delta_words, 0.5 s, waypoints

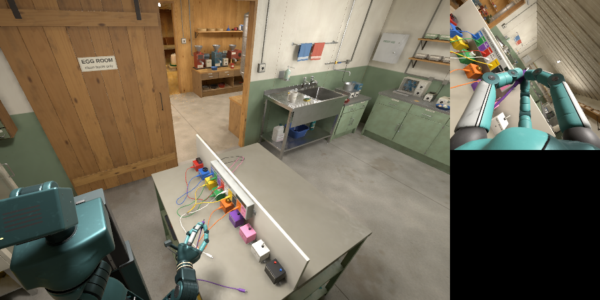R -79 762 546, 36 -24 90, 77 -47 -43, 7, tips 0 -14 153, 7 4 150, -13 7 153. Base. Camera 1943, 2 56 83, 100 -3 0

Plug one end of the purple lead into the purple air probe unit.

R right 56 down 72 away 53 tipnear 17 cw 9 tipleft 8 close 7t500504498i499500500m505494496 B500500500
